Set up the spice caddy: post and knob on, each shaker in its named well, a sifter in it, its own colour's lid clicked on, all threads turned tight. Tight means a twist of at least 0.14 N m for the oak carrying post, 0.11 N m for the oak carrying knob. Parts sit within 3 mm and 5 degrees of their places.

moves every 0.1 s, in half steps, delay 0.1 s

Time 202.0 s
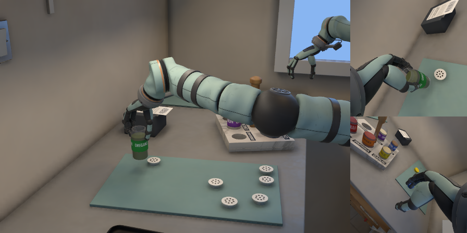C520 R617594616500600500401500515054t513506605i520572605m505573605e709570596 L479600500500600501578501437036t513485604i521437605m505435605e549564434

L590472547500504500500
L591480551500506498500
L592484553e502482510
Re494496500 L593486551500504498500e503482514
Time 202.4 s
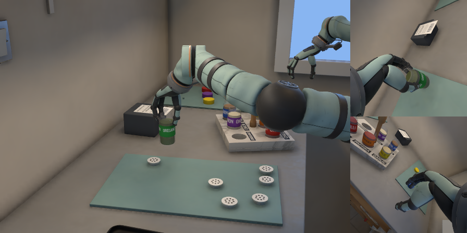C520 R617594616500600500401500515054t513506605i520572605m505573605e709570596 L496596510500600500576501435036t513485604i521437605m505435605e551559430

Re492508502 L593488551500504500500e501486520
L593494551500504500500e501490527
L592494553501506498500
L591498551
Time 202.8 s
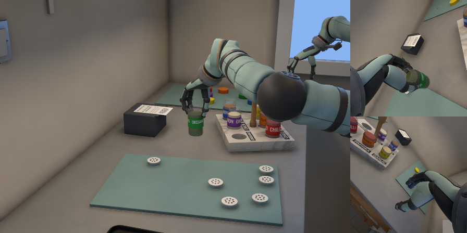C520 R617594616500600500401500515054t513506605i520572605m505573605e709570596 L518594523499600500574501432036t513485604i521437605m505435605e551555433

L592510547500504500500
L590516547500504500500
L586522548500504498500
L582526546500504498500
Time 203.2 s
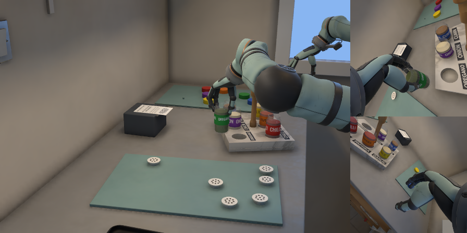C520 R617594616500600500401500515054t513506605i520572605m505573605e709570596 L538597534500600500572500430036t513485604i521437605m505435605e551554441

L566522535500504500500
L547516523
L525508510502502500500t502480495
hold
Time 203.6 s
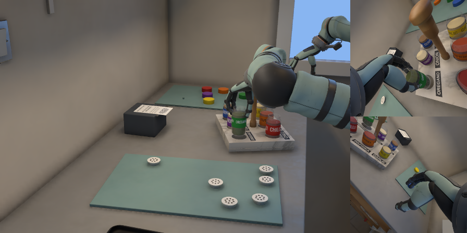C520 R617594616500600500401500515054t513506605i520572605m505573605e709570596 L550602541500600500570500429036t513485604i521437605m505435605e552555450

L501496496
hold
hold
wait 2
L499496496
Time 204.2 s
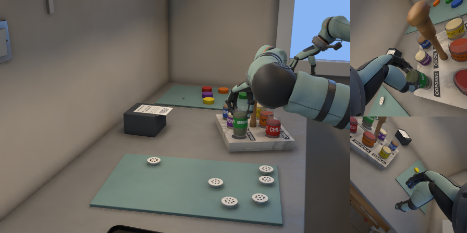C520 R617594616500600500401500515054t513506605i520572605m505573605e709570596 L550603542500600501570501428036t514485604i521437605m505435605e552555450

hold
hold
hold
L500500500
L498502500
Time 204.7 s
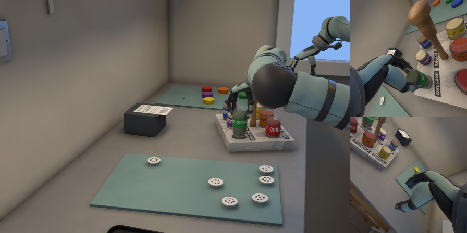C520 R617594616500600500401500515054t513506605i520572605m505573605e709570596 L550603541500600501570501428036t514485604i521437605m505435605e552555450

L500508498
L501514498
L501516498
L501516498
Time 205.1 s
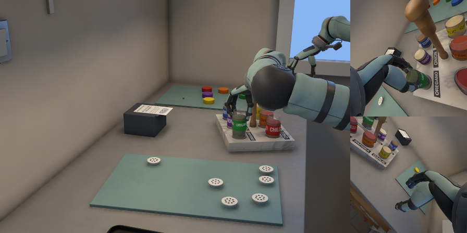C520 R617594616500600500401500515054t513506605i520572605m505573605e709570596 L550605542500600501570501428036t514485604i521437605m505435605e552556451

L501514498
L500512498
L501506498
hold
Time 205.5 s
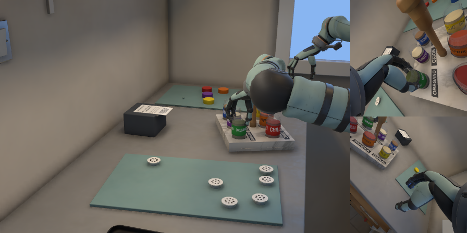C520 R617594616500600500401500515054t513506605i520572605m505573605e709570596 L550609542500600501570501428036t514485604i521437605m505435605e551558451

L501496498
hold
Lt500484497i499507499m500510497
Lt500495499i500502499m500503499
L501496498500502502500t500501500i500499500m500499500
Lt500501500
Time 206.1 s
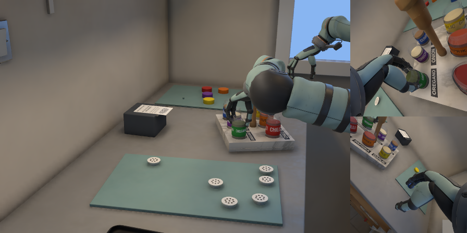C520 R617594616500600500401500515054t513506605i520572605m505573605e709570596 L550610542500600501570501428037t514485604i521437605m506435605e551558451

L501494498t500501500i500498500m500498500
L501478498t500502500i500497500m500498500
L500458498t500505500i500494500m500494500
L499454496500504500500t500507500i500494500m500494500e505478495
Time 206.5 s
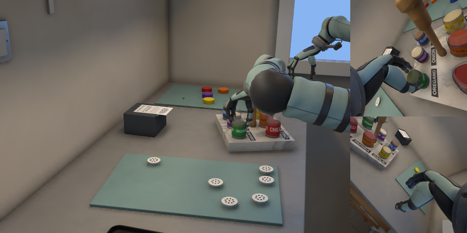C520 R617594616500600500401500515054t513506605i520572605m505573605e709570596 L550608542499600501569501428042t514488604i521434605m506433606e551558451

L496458493500510500500t499505500
L475468482500516500500i499497500
L449480469500522500500
L425492457502522500500
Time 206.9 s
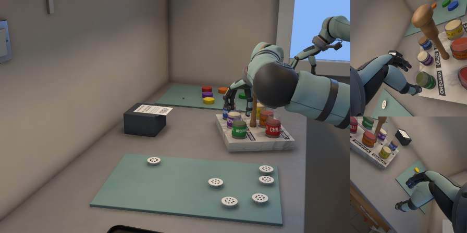C520 R618594616500600500401500515054t513506605i520572605m505573605e709570596 L547600540499600501564501423053t513494604i521428605m506427606e552554447

L409502449502516500500
L404512446500510500500
L406520447
L407528451
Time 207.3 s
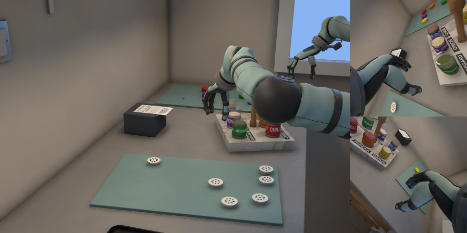C520 R617594616500600500401500515054t513506605i520572605m505573605e709570596 L528600530500600501554501416054t513494604i520428605m506427606e550559435

L408534455500496502500
L410538454500494502500
L410538454500492500500
L410538454498492500500
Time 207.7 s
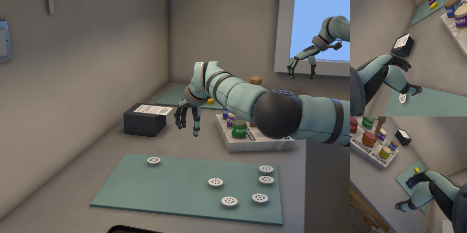C520 R617594616500600500401500515054t513506605i520572605m505573605e709570596 L510607521500600502555501416054t513494604i520427605m506427606e550564431

L415538457499494502500e495524522
L434532465500494502500
L452520475
L476510487
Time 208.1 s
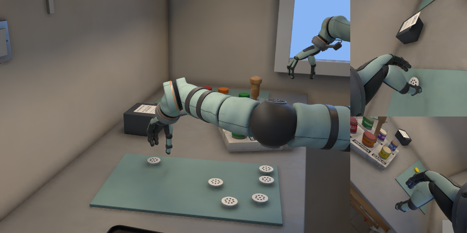C520 R617594616500600500401500515054t513506605i520572605m505573605e709570596 L489617511500600501559501419054t513494604i520427605m506427606e549569433

hold
hold
hold
hold
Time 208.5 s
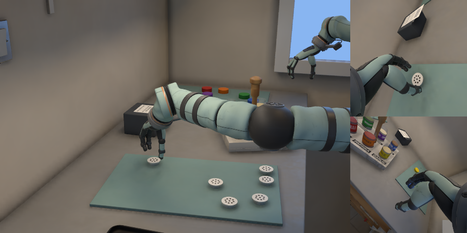C520 R617594616500600500401500515054t513506605i520572605m505573605e709570596 L486619509500600501560501420054t513494604i520427605m506427606e549571435

hold
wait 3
L504508499t500499500i500501500m500501500
L502522500t500493500i500504500m500503499
L502526500t500497500i500503500m500502500
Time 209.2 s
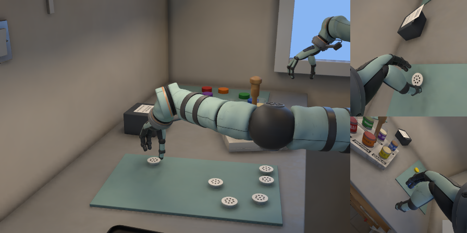C520 R617594616500600500401500515054t513506605i520572605m505573605e709570596 L486619509500600501560501420054t513494604i520428605m506427606e549571435

L502522500t500495500i500503500m500502500
L504512499t500488499i500506500m500506499
L504502499t500501500i500501500m500502500
Lt500503500i500499500
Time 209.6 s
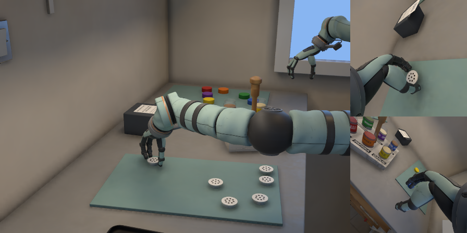C520 R617594616500600500401500515054t513506605i520572605m505573605e709570596 L486625510500600501560501420044t513488604i520432605m506431605e548574435

hold
Lt500497500i500503500m500503500
Li500505500m500505500
hold
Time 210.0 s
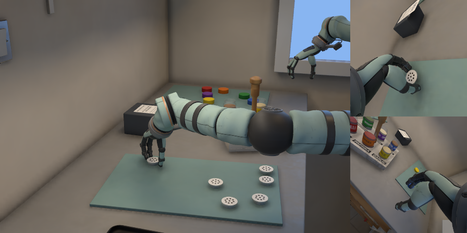C520 R617594616500600500401500515054t513506605i520572605m505573605e709570596 L486625509500600501560501420045t513489604i520432605m506432605e548574435

Lt500499500i500501500m500501500
Lt500495500i500502500m500502500
Lt500499500
Lt500498500
Lt500494499i500503500m500504499
Lt500493499
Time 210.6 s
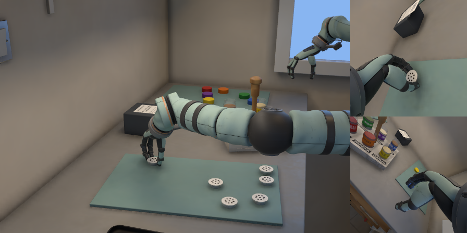C520 R617594616500600500401500515054t513506605i520572605m505573605e709570596 L486625510500600501560501420034t513484605i520437605m505437605e548574435

Lt500496499i500501500m500502499
Lt500496500i500502500m500503500
hold
L502494500t500497500
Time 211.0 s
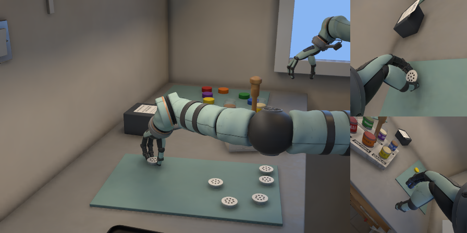C520 R617594616500600500401500515054t513506605i520572605m505573605e709570596 L486625510500600501560501420032t513483604i520438605m505437605e548574435

L504480499
L507462502t500497499m500502499
L524446515500502500500t500498499i500500499
L543436531500506500500
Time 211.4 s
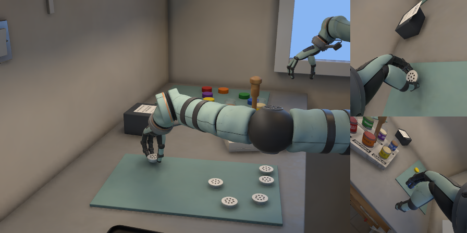C520 R617594616500600500401500515054t513506605i520572605m505573605e709570596 L486621510500600501560501420032t513483605i520438605m505438605e548572435

L561438545500506500500t500498500m500501500
L574446558500506500500t500496500m500502500
L580454563500506500500t501492499i500503500m500504499
L582460564500504500500t501491498i499504500m500505499e502472534
